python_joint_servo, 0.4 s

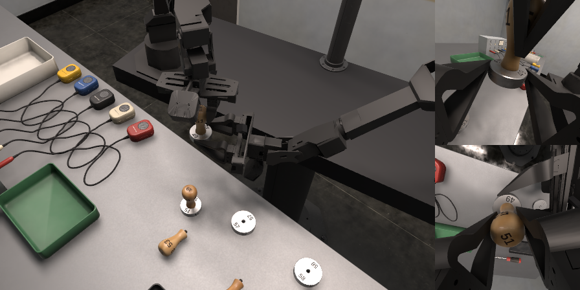R joints 48 23 66 0 90 28, 375 -117 216, 1 2 -100, -35 94 1, 27. L joints 58 37 92 162 41 13, 375 -114 176, 35 -94 1, -94 -35 -1, 49. Camera 796 194 756, -54 -35 -76, -53 85 -1
right.servo_j([0.841, 0.394, 1.157, 0.005, 1.575, 0.488])
right.gripper.move(0.027)
left.servo_j([1.013, 0.650, 1.598, 2.825, 0.711, 0.234])
left.gripper.move(0.049)

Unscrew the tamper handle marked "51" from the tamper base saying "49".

right.servo_j([0.841, 0.393, 1.157, 0.005, 1.575, -0.407])
right.gripper.move(0.017)
left.servo_j([1.013, 0.650, 1.598, 2.824, 0.711, 0.236])
left.gripper.move(0.039)
